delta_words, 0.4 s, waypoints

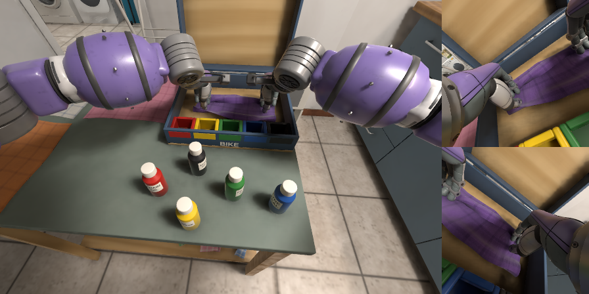R 132 366 441, 0 100 5, 5 -5 100, 9, tips 15 35 124, 21 59 126, 4 60 125, -13 60 121. L -47 366 454, 0 100 5, -9 5 -100, 10, tips 15 -34 124, 21 -60 126, 4 -59 125, -12 -60 122. Base. Head 5 52. Camera 393, 0 79 62, 100 0 0

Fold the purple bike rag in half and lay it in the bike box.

R left 3 down 2 near 11 tipaway 0 open 5t500495501i500500500m500500500r500500500 L left 3 down 1 near 15 tipaway 0 open 1t500501501i500500499m500500500r500500500 B500500500 E501500
